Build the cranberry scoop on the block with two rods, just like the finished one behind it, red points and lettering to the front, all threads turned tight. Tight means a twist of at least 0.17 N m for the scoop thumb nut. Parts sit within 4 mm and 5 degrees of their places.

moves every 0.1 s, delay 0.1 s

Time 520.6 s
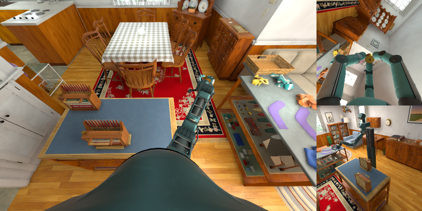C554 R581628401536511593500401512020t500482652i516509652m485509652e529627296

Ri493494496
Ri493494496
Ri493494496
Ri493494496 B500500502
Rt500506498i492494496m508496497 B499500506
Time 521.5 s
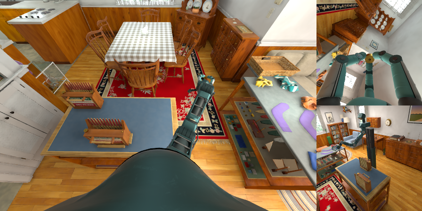C554 R581628401536511593500401512019t500482652i516509652m485509653e528627295

Rt500507497i491493495 B493500540
R499500500i491493495 B492500546
Ri492493495 B491500551
Ri492493495 B490499556
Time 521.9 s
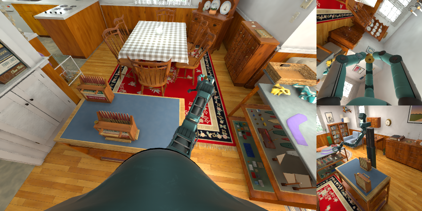C554 R581628401536511593500401512019t500482652i516509652m485509652e528627296

Ri492493495 B489499561
R499500499500499500500i492493496 B488499566
Ri492493496 B488499569
R499500500i492493496 B487499573
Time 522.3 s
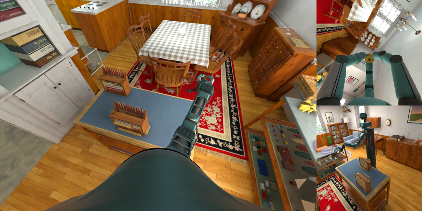C554 R581628401535511593500401512019t500483652i516509652m485509652e527627296

Ri491493495 B486499576
Ri491493495 B486499579
Ri491493495 B486499581
Ri491493495 B485499583
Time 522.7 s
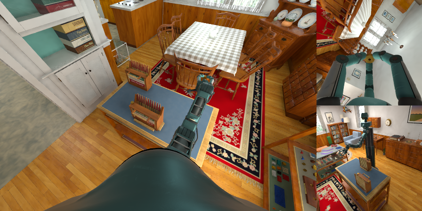C554 R580628401535511593500401512019t500483652i516509652m485509652e527627296

Ri491493495 B485499585
R500499499i492493495 B485499585
Ri492493496 B485499585
Ri492493496 B485499584
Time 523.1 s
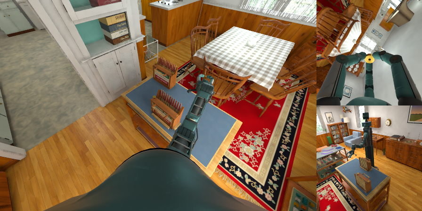C554 R580628401536511593500401512019t500483652i516509652m485509652e527627296

Ri492493496 B485499583
Ri491493495 B485499581
Ri491493495 B486499579
Ri491493495 B487499577
